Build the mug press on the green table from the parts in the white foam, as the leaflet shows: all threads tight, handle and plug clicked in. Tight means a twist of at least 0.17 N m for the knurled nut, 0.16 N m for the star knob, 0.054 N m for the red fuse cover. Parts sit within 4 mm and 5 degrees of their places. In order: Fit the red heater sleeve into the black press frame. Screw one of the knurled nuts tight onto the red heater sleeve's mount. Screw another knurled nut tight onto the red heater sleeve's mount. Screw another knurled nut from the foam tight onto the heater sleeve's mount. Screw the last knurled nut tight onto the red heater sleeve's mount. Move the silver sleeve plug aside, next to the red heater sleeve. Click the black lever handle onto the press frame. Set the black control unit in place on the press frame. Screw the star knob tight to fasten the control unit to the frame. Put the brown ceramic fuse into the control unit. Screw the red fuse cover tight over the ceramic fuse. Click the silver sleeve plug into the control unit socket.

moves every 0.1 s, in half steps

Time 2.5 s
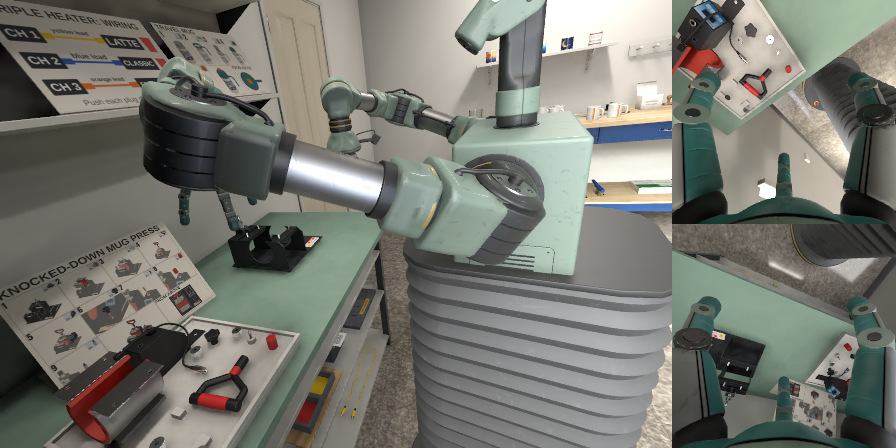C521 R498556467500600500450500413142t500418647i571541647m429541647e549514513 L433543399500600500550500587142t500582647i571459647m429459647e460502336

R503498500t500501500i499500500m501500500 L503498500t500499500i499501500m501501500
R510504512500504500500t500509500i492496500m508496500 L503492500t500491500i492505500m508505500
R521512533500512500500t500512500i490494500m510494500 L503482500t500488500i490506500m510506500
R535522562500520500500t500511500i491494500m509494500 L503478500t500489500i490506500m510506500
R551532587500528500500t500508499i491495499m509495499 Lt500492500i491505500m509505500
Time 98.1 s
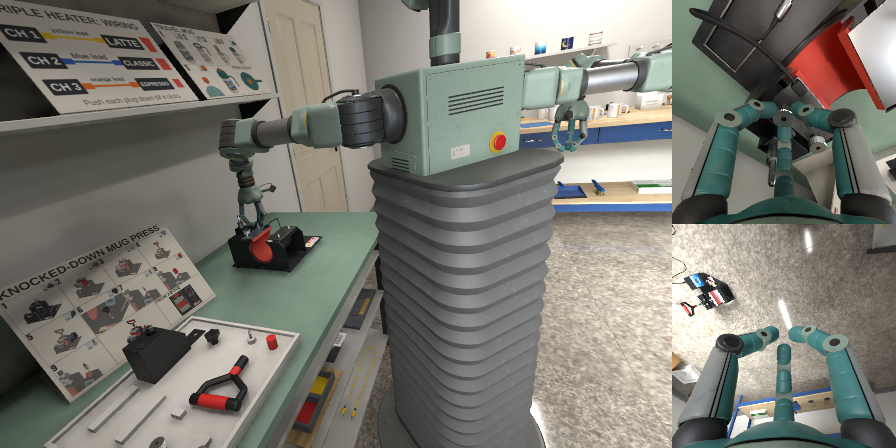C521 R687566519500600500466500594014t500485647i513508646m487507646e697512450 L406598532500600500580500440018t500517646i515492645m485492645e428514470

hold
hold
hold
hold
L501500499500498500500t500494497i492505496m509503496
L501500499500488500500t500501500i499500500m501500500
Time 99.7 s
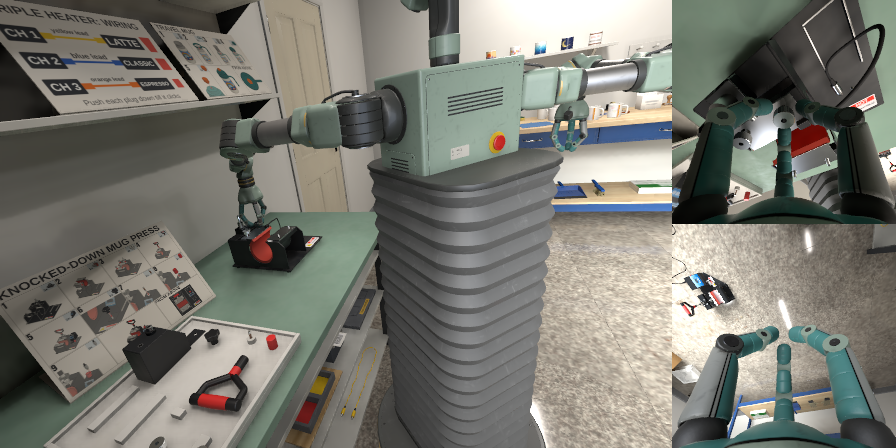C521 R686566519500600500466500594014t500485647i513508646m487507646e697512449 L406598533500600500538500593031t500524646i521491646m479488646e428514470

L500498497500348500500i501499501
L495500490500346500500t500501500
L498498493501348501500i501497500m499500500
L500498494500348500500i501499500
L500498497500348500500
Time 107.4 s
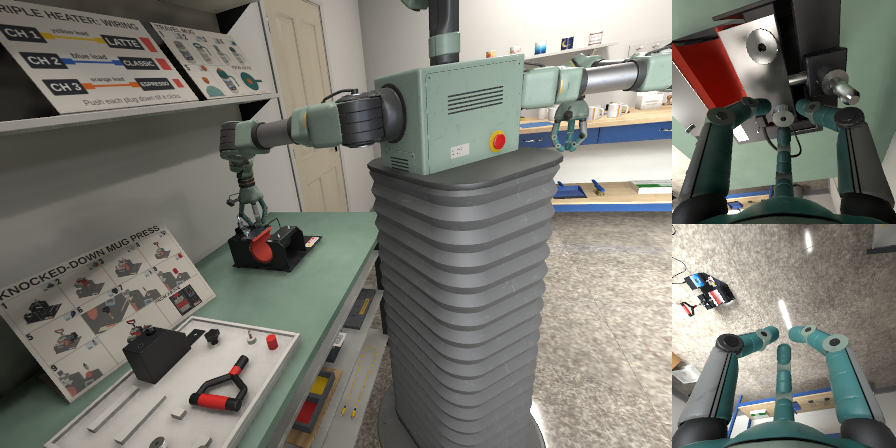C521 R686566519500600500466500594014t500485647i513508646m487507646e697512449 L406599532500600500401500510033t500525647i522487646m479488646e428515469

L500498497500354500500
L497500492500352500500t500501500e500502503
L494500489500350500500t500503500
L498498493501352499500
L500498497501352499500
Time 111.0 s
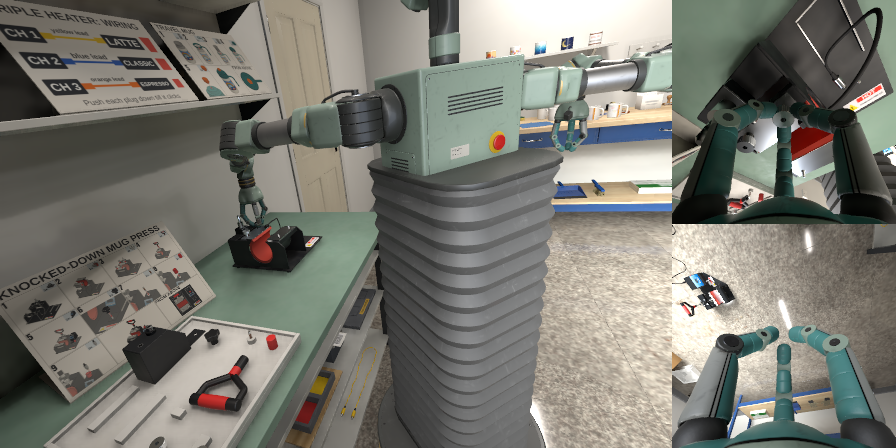C521 R687566519500600500466500594014t500485647i513508646m487507646e697512449 L406599532500600499566500575018t500517645i515491645m485492645e428515470

L499494499501650499500
L499494499503648500500e502492507
L499494499501648501500
L499494499501648501500
L500494500500642500500
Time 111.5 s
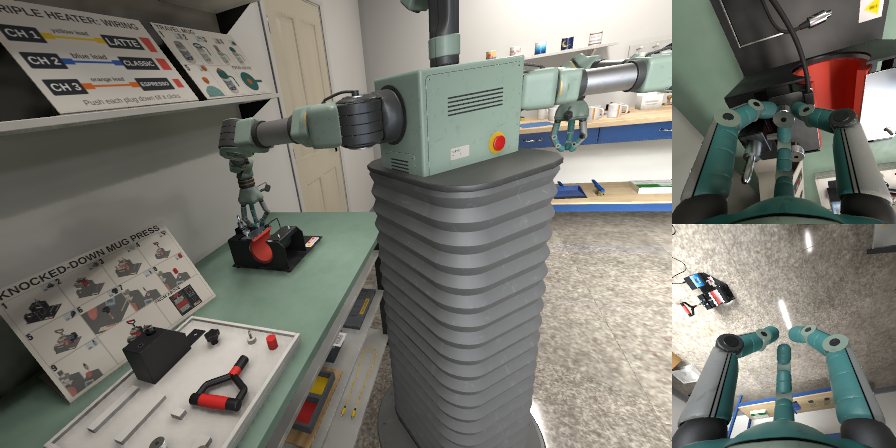C521 R686566519500600500466500594014t500485647i513508646m487507646e697513449 L406599532500600500597500477018t500517645i515491645m485492645e428514470

L500494500500602500500
L500494500500556500500
hold
hold
hold
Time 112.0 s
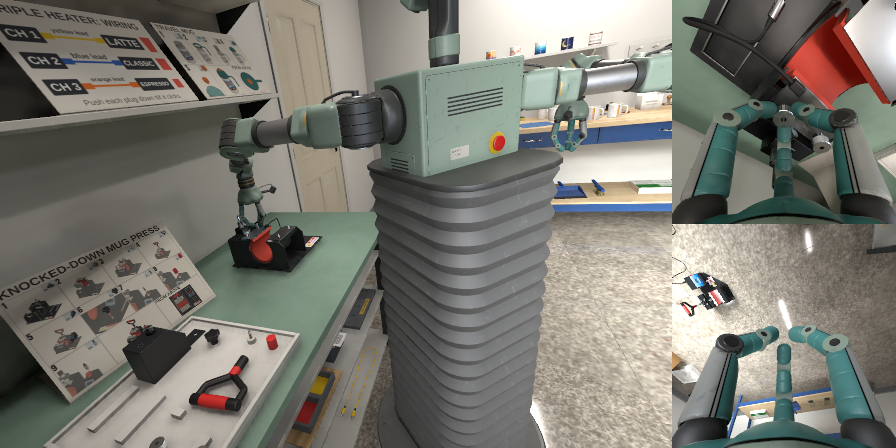C521 R686566519500600500466500594014t500485647i513508646m487507646e697513450 L406599532500600500577500437018t500517645i515491645m485492645e428514470

hold
L501494499500498500500t500495498i494505497m507502497
L501494499500488500500t500501500i499500500m501500500
L501494499501448501500t500501500i501499500m499499500
L501494499501404501500t500502500i502499500m498499500
L501496499500370500500t500502500i503498500m497499500
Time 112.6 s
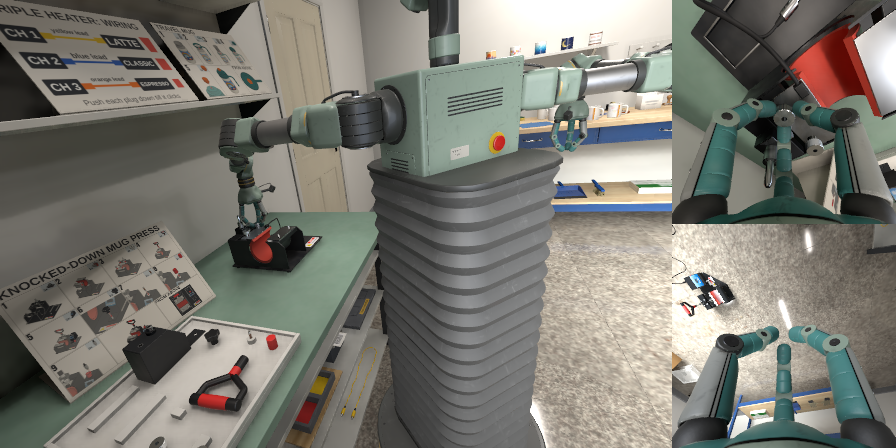C521 R686566519500600500466500594014t500485647i513508646m487507646e697513449 L406599532500600500590500457022t500520646i517491645m484491645e428514470

L501498499500356500500
L500500497500352500500i501499500
L500498497500352500500
L500498497500352500500t500501500m500499500
L501498496500352500500t500502500i501499500m498498500
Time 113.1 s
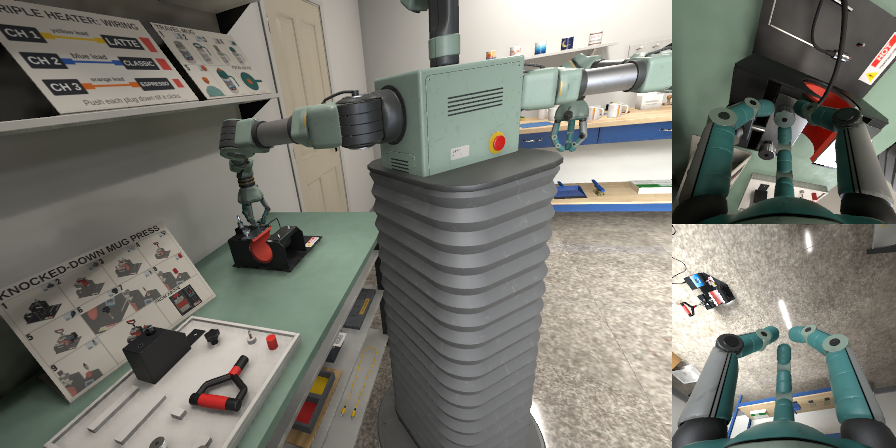C521 R686566519500600500466500594014t500485647i513508646m487507646e697513449 L406598532500600500581500558027t500521646i519489645m481490645e428514470

L501498496500352500500t500503501i502499501m498498501
L501498496500352500500t500502501
L500498497500352500500t500502500
L495500493500350500500i501496501
L497498494503350500500m499500500e500498500
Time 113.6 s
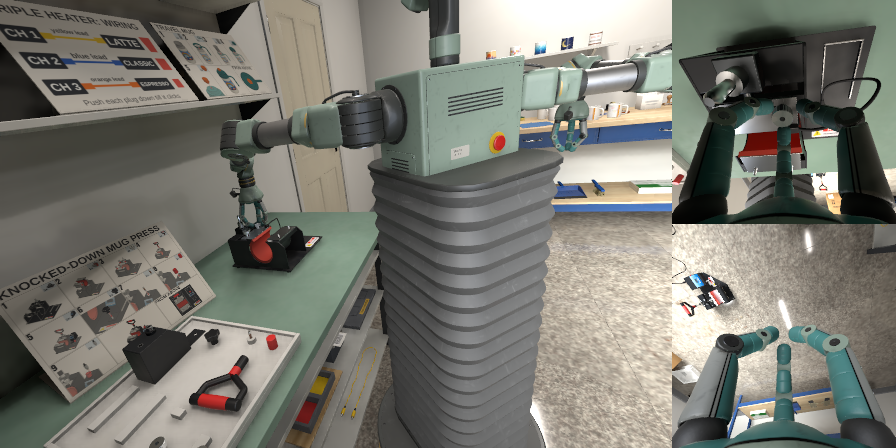C521 R687566519500600500466500594014t500485647i513508646m487507646e697513449 L406598532500600499488501599032t500525646i521489646m479488646e428515470

L498498496500350500500
L500498497500352500500
L501498499500352500500m499499500
L501498499500352500500
L501496499500352500500
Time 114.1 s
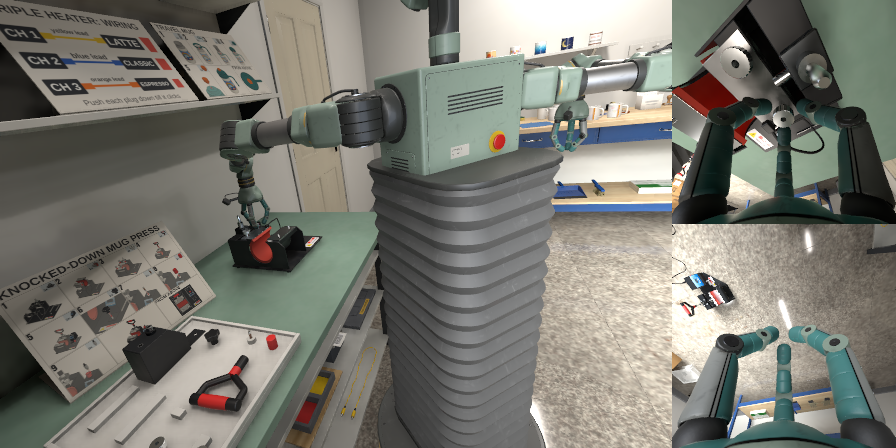C521 R686566519500600500466500594014t500485647i513508646m487507646e697512449 L406599532500600500411500545033t500525646i521488647m478488646e428515470

L500498497500352500500
L500498497500352500500
L500498494500350500500
L494500486500348500500t500502501
L497498489501350499500
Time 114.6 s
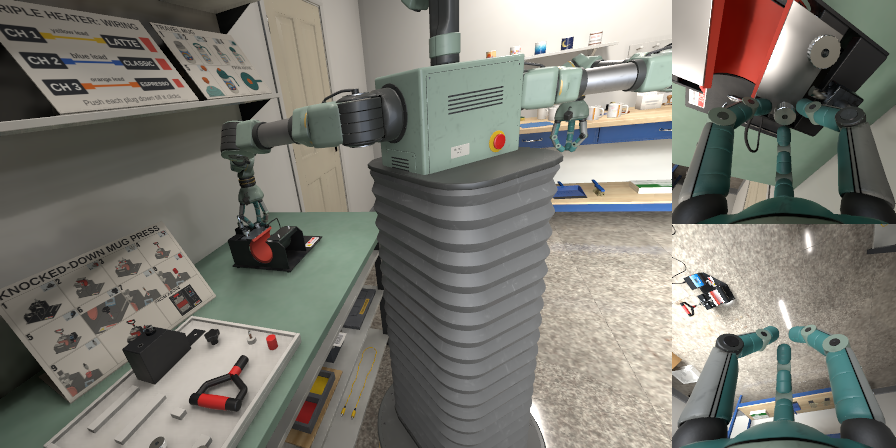C521 R687566519500600500466500594014t500485647i513508646m487507646e697512449 L406598532499600500425499434033t500525646i521488647m478487646e428515469

L498498496501350499500
L500498500500352500500
L501498501500360500500
L501498499500400500500
L501496499500446500500
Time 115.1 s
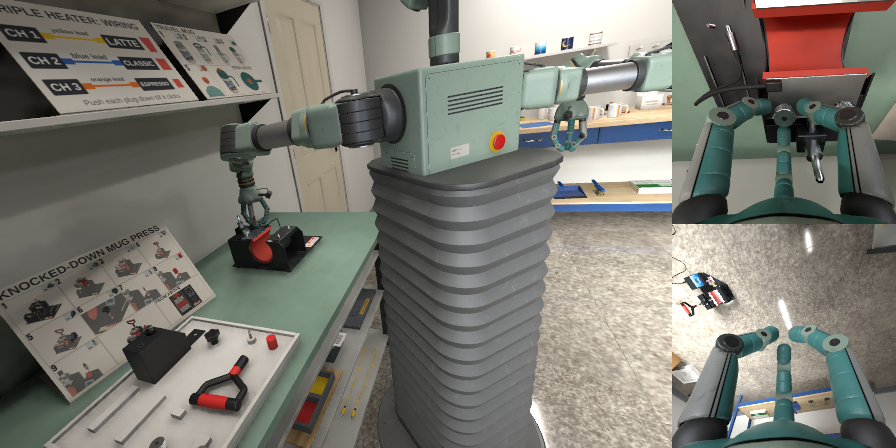C521 R686566519500600500466500594014t500485647i513508646m487507646e697512450 L406599532500600500515500401034t500525647i521488647m478487646e428517469

L501496496500480500500
hold
hold
hold
L499498499500502500500t500491500i493504500m507504500
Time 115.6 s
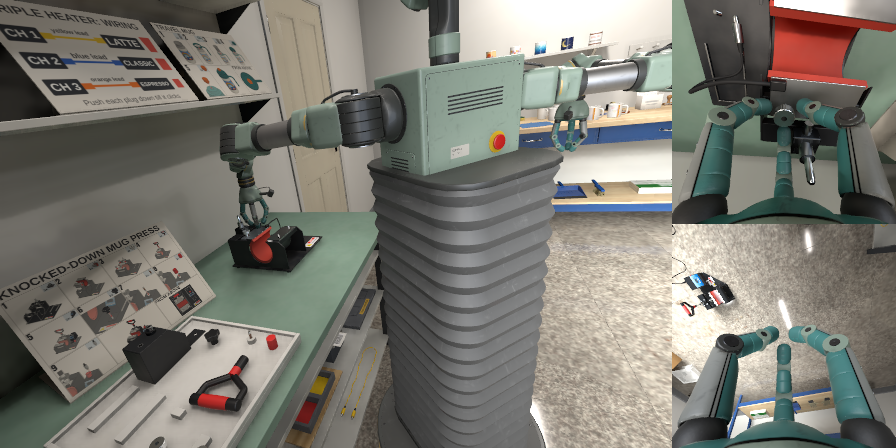C521 R686566519500600500466500594014t500485647i513508646m487507646e697512449 L406598532500600500524500403033t500525647i521488647m478487646e428517469

L500498497500512500500t500487500i490506500m510506500
L500498497500550500500m510506500
L500498497501594501500t500500499i495503500m505503500
L499500499503624500500t500493496i494505496m506503496
L500500497500638500500t500486493i485510491m515507491
